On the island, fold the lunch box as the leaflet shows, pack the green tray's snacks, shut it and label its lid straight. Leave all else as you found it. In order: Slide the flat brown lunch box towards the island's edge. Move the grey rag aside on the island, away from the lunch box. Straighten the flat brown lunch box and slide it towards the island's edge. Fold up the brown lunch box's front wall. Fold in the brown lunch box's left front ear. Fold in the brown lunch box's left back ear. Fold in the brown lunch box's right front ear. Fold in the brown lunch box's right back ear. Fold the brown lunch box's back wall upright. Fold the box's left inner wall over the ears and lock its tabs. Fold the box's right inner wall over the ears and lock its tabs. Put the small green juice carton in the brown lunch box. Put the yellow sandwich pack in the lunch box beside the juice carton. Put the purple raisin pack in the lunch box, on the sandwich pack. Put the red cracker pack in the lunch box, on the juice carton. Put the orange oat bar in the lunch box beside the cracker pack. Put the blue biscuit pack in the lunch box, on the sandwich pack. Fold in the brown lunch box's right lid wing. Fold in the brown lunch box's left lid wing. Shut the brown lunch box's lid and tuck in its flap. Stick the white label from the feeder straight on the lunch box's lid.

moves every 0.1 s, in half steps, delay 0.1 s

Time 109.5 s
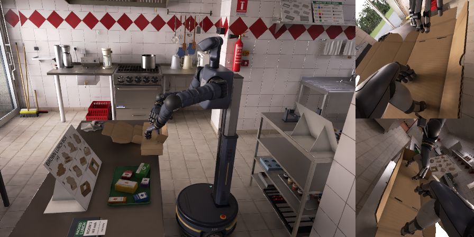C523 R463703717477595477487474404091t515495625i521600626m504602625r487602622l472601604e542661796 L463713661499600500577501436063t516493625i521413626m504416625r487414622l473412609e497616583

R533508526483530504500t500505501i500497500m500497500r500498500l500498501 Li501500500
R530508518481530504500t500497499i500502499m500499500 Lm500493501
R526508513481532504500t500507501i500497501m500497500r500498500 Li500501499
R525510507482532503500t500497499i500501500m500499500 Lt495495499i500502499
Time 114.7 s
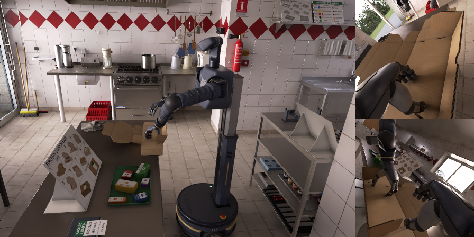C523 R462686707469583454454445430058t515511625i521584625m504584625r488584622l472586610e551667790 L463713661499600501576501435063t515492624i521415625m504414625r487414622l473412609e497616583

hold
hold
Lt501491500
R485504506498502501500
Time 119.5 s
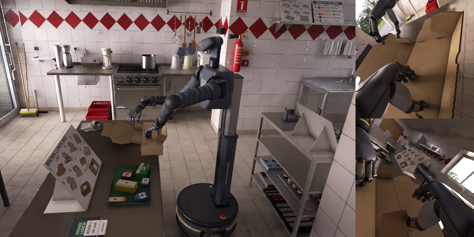C523 R423694697476586454461448424040t516523623i521577625m504580625r488581622l472582609e513669770 L463713661499600501576501435061t515491625i521416626m504415626r487414622l473412609e497616583

R496508564476518512500t499492501i500501500m500497500 Li500498499
R495512552487510509500t499486503i500504501r500497500l500498500 Lt500494500
R501508526506494501500t499488502
R506502505520480493500i500500501m500499500l500499500 Li500501500m500502500
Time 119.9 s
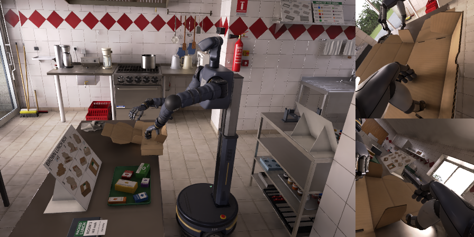C523 R423695707468580449461440431044t515518625i521577625m504577625r488578622l472580609e520672772 L463713661499600500576501435062t515491625i521414625m504415626r487414622l473412609e497616583

R508498497525474490500i500499500l500499500
R510500498526474489500t500502499m499500500r500498500l500498500 Lt500494499
R512500496525474490500t500507499i500497499m500499500
R512502496525474490500t500501500i500499500r500497500l500497500 Lt500495500m500502501
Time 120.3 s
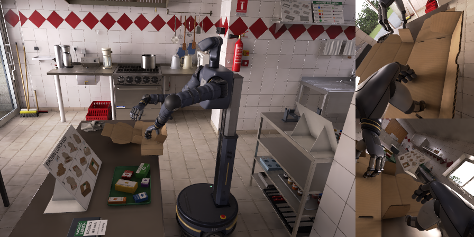C523 R427695707483590460472457414041t515520624i521575625m504577625r488576622l472578609e512665776 L463713661499600500576501435062t515492624i521415625m504415625r487414622l473412609e497616583

R511504495525472490500t500506500i500496500m500498500 Lt500494500
R509508496526472492500t500500501i500499500r500498500
R509512496526474492500t500502500i500497500m500496500r500497500l500497500
R511514495525474490500t500503500i500495500m500496500r500494500l500495500
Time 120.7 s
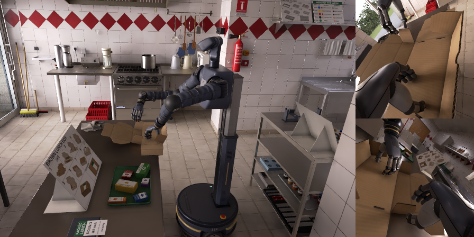C523 R430696707494596474486473405036t515523624i521573625m504575625r488574622l472576609e505660775 L463713661499600500576501435062t515492624i521415625m504415625r487414622l473412609e497616583

R513516494525474490500t500503500m500496500 Li499500500
R511518492525476490500t500504500i500495500m500496500r500495500l500495500
R510520493525476490500t500503500m500496500
R508516494521478492500t500504500i500495500m500496500r500495500l501495500 Lt499494501
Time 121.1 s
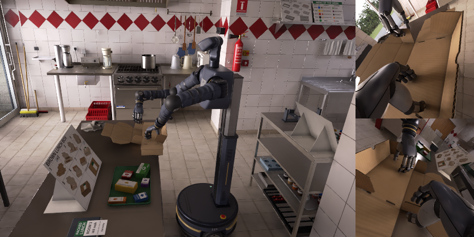C523 R434700707505600494506494400026t515527624i521566625m504568625r488567622l472569609e496655769 L463713661499600500576501435062t515492624i521415625m504415625r487414622l473412609e497616583

R505510497514486495500t500504500m500496500
R500506497506494498500t500504500i500495500m500496500r500495500l500495500 Li500500501
Rt500504500m500496500 Lm501502501
R498502497t500504500i500495500m500496500r500495500l500495500 Li501500500
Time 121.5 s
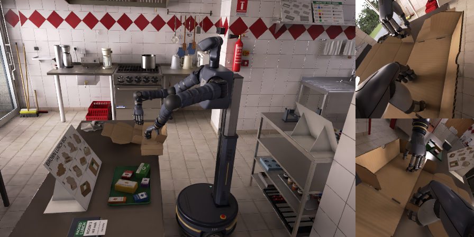C523 R435701707507600501512500401016t515532624i521561625m504563625r488561622l472563609e494654767 L463713661499600500576501435061t515491625i520415626m504415625r487414622l473412609e497616583

R497502495t500504500m500496500 Lt499495500
R497502495t500504500i500495500m500496500r500494499l500495500
Rt500504500i500494500m500495500r500494499l500495500
R496502498t500504500i500494500m500495500r500494500l500495500 Lm500501501
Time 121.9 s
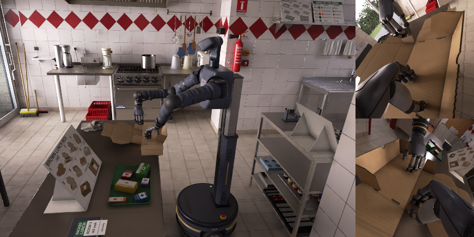C523 R435701706507600501512500401005t515536624i521555626m504558625r488555621l472557609e494654767 L463713661499600500576501435062t515492625i521415625m505415625r487414622l473412609e497616583

R496502498t500505500i500495500m500495500l500495500
Rt500500499i500498499m500495500r500501500
Rt500504499i500497499m500499500r500498499l500497500
Rt501514495i499492497m500499499l500496500
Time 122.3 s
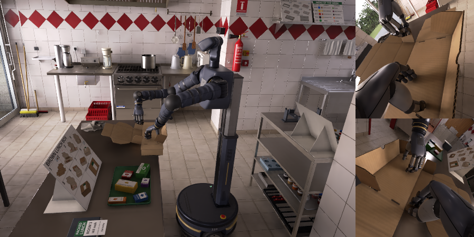C523 R435701706507600501512500401001t515536625i521552626m504553625r487553622l472552609e494654766 L463713661499600500576501435062t515491625i521415625m504415625r487414622l473412609e497616583

Rt502523491i499488495m500497497r500497499 Lm499501501
Rt503527489i498485494m500495497r501496498
Rt503526489l502498499 Li499500500
Lt499496499
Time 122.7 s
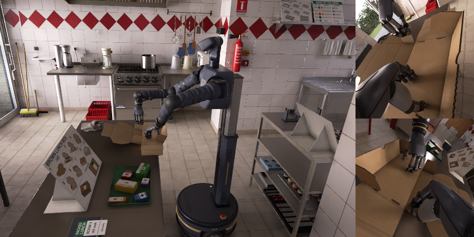C523 R435701706507600501513500401000t515539624i517551626m504553624r487552622l471550610e494654766 L463713661499600500576501435061t515491625i521415625m504415625r487414622l473412609e497616583

Ri502485493
R499502498t504524489m501496498
R510502493500500497500l501498499 Li501500500
R519504489500496497500
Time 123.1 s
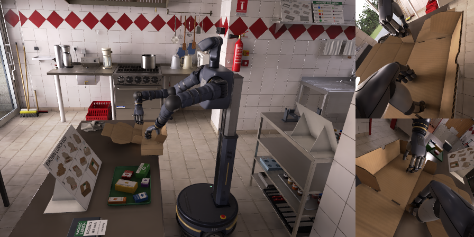C523 R436701705507600501513500401000t514539624i517551625m504552624r488552621l472550609e494655767 L463713661499600501576501435062t515492624i521415625m504415625r487414622l473412609e497616583

R525506490500492500500t504523490i503486494m500497499r500498499l501499500 Lt499495501
R530510494499490506500
R530516494499488508500
R530518494497486510500e519508521 Lm500500501
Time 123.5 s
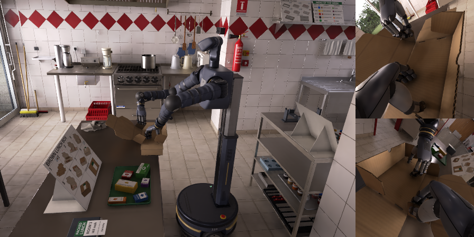C523 R442702704503600501520500402000t516540624i521553626m504552624r488550620l473549609e497656769 L463713662499600500576501435062t515492624i521415625m504415625r487414622l473412609e497616583

R529520492498488511500t501521491m500498499l500499500 Li500499500
R526524492501490512500
R526528492500494510500i498483493m500499500 Lm500499501
R523530491498498511500t500520492
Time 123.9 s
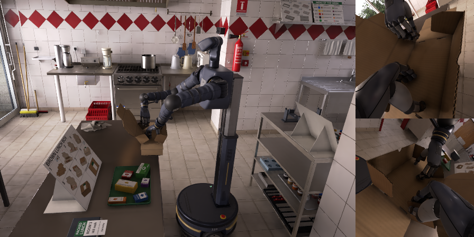C523 R447705703493600500526502403000t516541624i520554626m504551624r488550620l473548609e501658773 L463713662499600500576501435062t515492624i521415625m504415625r487414622l473412609e497616583

R521534492498500511500 Li499499500
R517534496500500510500i503479491 Lt500495500
R509534496499500506500
R505534497500500503500 Lm500500502
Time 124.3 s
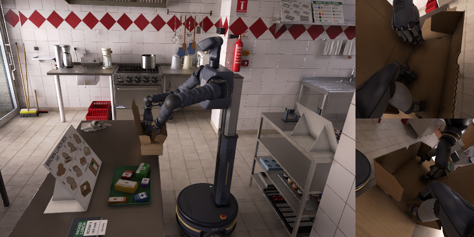C523 R450710702484599499525503403000t516542623i517555626m504551624r488550620l473548609e506661776 L463713661499600500576501435062t515491624i521414625m504415625r487414622l473412609e497616583

R500534497
R499528498t498518492i502479491
R497524500t497518493i502482493m501498499 Li500501500
hold
